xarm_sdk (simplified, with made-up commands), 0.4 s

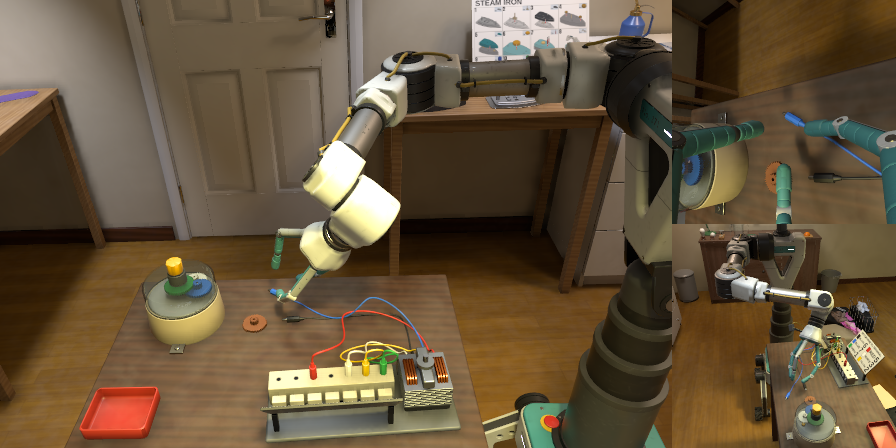R 665 -9 71, 52 -39 -75, -60 46 -66, 46, tips 0 -29 200, 25 15 199, -26 15 199. Camera 506 773 719, 6 -83 -56, -100 -5 -4
arm.set_servo_cartesian([664.6, -8.7, 71.5, -139.0, 0.4, -127.4])
arm.set_gripper_position(222)
arm.move_thumb(0.0, -29.1, 199.6)
arm.move_index(25.1, 14.7, 199.3)
arm.move_middle(-25.5, 14.7, 199.2)

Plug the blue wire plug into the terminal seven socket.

arm.set_servo_cartesian([661.5, -23.1, 42.2, -137.9, 0.0, -120.6])
arm.set_gripper_position(223)
arm.move_thumb(0.0, -29.2, 199.6)
arm.move_index(25.2, 14.9, 199.2)
arm.move_middle(-25.7, 14.9, 199.2)
